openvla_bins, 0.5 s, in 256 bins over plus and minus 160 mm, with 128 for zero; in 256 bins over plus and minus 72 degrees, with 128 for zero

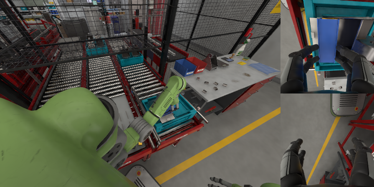R 434 510 462, 0 70 72, -73 -49 47, 126, tips 18 -74 147, 18 74 147, -18 74 147, -18 -74 147. L 224 97 710, 10 60 79, -38 -71 59, 44, tips 18 30 146, 18 -30 146, -18 -30 146, -18 30 146. Base. Head 43 46. Camera 811, 0 -70 -72

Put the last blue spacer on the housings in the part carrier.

128 128 128 128 128 128 255 128 128 128 128 128 128 128 128 128 128 128 128 126 131 131 128 128 128 59 128 128 128 128 128 128 128 128 128 128 128 128 128 128 128 128 128
